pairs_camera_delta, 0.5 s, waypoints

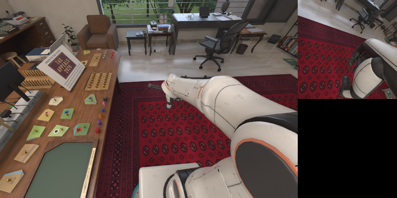R 142 26 781, 0 68 73, 44 -66 61, 19, tips 24 38 155, 24 95 156, 9 62 106, -14 57 94, -31 55 85. Base. Camera 808, 0 -68 -73

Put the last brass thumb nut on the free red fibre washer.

position x=+0 y=+0 z=+1 rotation rx=+0.0 ry=+0.1 rz=-0.1 grip=+1 thumb thumb_x=+0 thumb_y=+0 thumb_z=+0 index index_x=+0 index_y=+0 index_z=+0 middle middle_x=-1 middle_y=+0 middle_z=+0 ring ring_x=+0 ring_y=+0 ring_z=-1 little little_x=+0 little_y=+0 little_z=+0 | base forward=+82 left=-27 turn_left=+3.5
